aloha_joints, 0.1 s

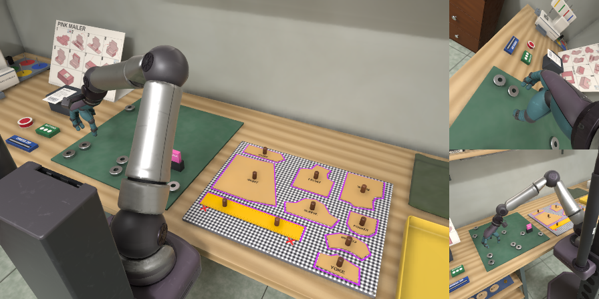R joints -13 42 56 89 -26 33 -15, 369 482 102, -1 -1 -100, 11 99 -1, 59, tips 15 10 124, 24 83 125, 6 84 125, -10 41 66, -22 39 59. Torso joints 563. Base. Camera -260 -371 746, 70 36 -61, 45 -89 -1
[-0.221, 0.734, 0.973, 1.554, -0.460, 0.570, -0.264, 0.61, 0.015, 0.010, 0.124, 0.024, 0.083, 0.125, 0.006, 0.084, 0.125, -0.010, 0.041, 0.066, -0.022, 0.039, 0.059, 0.563, 0.000, 0.000, 0.000]

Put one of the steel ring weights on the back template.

[-0.371, 0.821, 0.857, 1.492, -0.524, 0.492, -0.203, 0.62, 0.015, 0.010, 0.124, 0.024, 0.084, 0.125, 0.006, 0.084, 0.125, -0.010, 0.041, 0.066, -0.021, 0.039, 0.059, 0.563, 0.000, 0.000, 0.000]
